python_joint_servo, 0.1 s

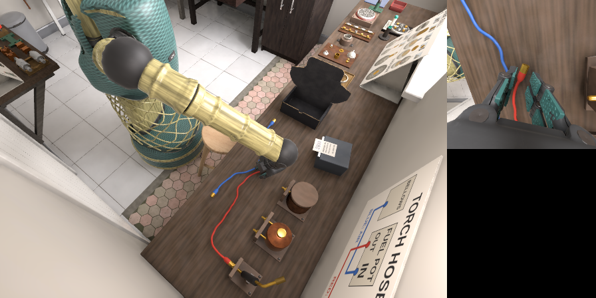R joints 132 30 14 84 -25 -65 -43, 791 -385 41, -18 17 -97, 70 -67 -25, 28. Torso joints 428. Base. Camera 805 -814 889, -20 47 -86, 93 37 -2
arm.servo_j([2.300, 0.528, 0.242, 1.458, -0.441, -1.126, -0.744])
arm.gripper.move(0.028)
torso.move(0.428)
base.move(0.000, 0.000, 0.000)

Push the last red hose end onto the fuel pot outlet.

arm.servo_j([2.290, 0.527, 0.240, 1.476, -0.446, -1.100, -0.743])
arm.gripper.move(0.024)
